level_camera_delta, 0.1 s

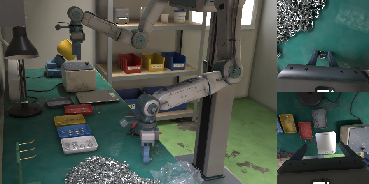R -304 396 1650, 0 100 0, -35 0 94, 110. L 52 642 1085, 1 100 0, -8 0 100, 34. Camera 657, 1 33 94, 100 -4 0

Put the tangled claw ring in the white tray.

R500500500500500500500 L500502500500500500500
